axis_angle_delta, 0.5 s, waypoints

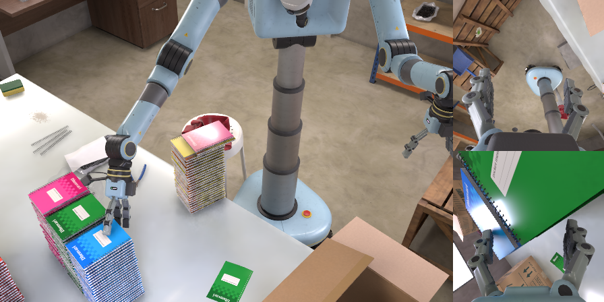R 649 -625 983, 65 -17 -74, -72 17 -67, 104. L 615 240 1143, 0 0 -100, 0 -100 0, 104. Camera 1495 -399 2036, -73 8 -68, 11 99 -1

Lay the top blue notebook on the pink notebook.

right position: -2.5 3.6 -0.2; rotation: 0.33 0.92 -0.22 0.1
left position: 0.0 0.0 0.0
